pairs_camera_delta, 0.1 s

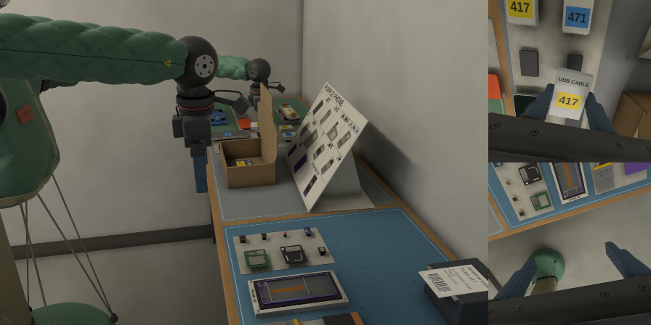R -81 17 846, 4 91 41, 8 41 -91, 110. L 63 -147 1704, 4 91 41, 1 41 -91, 49. Base. Camera 650, -4 -91 -41

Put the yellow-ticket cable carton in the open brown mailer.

R: position x=-1 y=-1 z=+0 rotation rx=+0.0 ry=+0.0 rz=+0.0 | L: position x=-49 y=-21 z=-1 rotation rx=+0.0 ry=-1.2 rz=-0.5 grip=-4 | base forward=+0 left=+0 turn_left=+0.0
